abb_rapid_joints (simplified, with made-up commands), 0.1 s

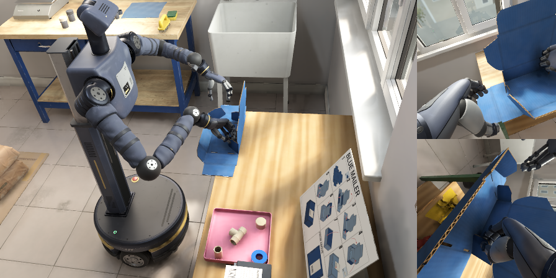R joints 46 28 -69 109 13 -69 -15, 559 -60 827, 64 -39 -67, 36 91 -20, 0, tips 19 47 121, 23 60 126, 4 55 124, -12 53 122, -28 55 109. L joints 14 60 -27 126 40 -56 57, 484 220 866, 11 -36 -93, -99 -2 -11, 71, tips 15 -4 124, 21 -90 125, 4 -91 125, -12 -91 121, -28 -91 108. Torso joints 655. Base. Camera 742 -1330 1961, -16 74 -65, 99 14 -9
T_ROB_R: MoveAbsJ [45.8,28.4,-68.6,109.0,13.1,-69.0,-14.8], v10, fine, tool0;
T_ROB_R: g_MoveTo 0.0;
T_ROB_R: Set_thumb [18.6,46.5,120.5];
T_ROB_R: Set_index [22.6,59.6,126.1];
T_ROB_R: Set_middle [3.9,55.0,124.0];
T_ROB_R: Set_ring [-12.0,53.3,121.7];
T_ROB_R: Set_little [-27.6,55.1,109.3];
T_ROB_L: MoveAbsJ [13.9,59.6,-26.5,126.2,40.2,-55.7,56.5], v10, fine, tool0;
T_ROB_L: g_MoveTo 71.1;
T_ROB_L: Set_thumb [15.0,-4.4,124.3];
T_ROB_L: Set_index [21.0,-90.1,125.2];
T_ROB_L: Set_middle [3.7,-90.9,125.1];
T_ROB_L: Set_ring [-12.4,-91.0,121.5];
T_ROB_L: Set_little [-27.7,-91.3,108.4];
Set_torso [654.9];
Set_base [0.0,0.0,0.0];

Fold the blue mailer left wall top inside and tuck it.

T_ROB_R: MoveAbsJ [45.8,28.1,-68.8,108.1,13.8,-68.7,-15.2], v50, fine, tool0;
T_ROB_R: Set_thumb [20.1,68.0,108.5];
T_ROB_R: Set_index [19.7,36.4,115.8];
T_ROB_R: Set_middle [3.9,54.2,123.7];
T_ROB_R: Set_ring [-12.0,53.2,121.7];
T_ROB_R: Set_little [-27.6,55.0,109.3];
T_ROB_L: MoveAbsJ [-2.3,61.3,-18.4,125.5,32.5,-43.3,67.5], v800, fine, tool0;
T_ROB_L: g_MoveTo 63.2;
T_ROB_L: Set_thumb [15.0,-11.4,124.3];
T_ROB_L: Set_index [21.0,-86.1,125.2];
T_ROB_L: Set_middle [3.7,-87.9,125.1];
T_ROB_L: Set_ring [-12.4,-85.0,121.5];
T_ROB_L: Set_little [-27.7,-87.3,109.4];
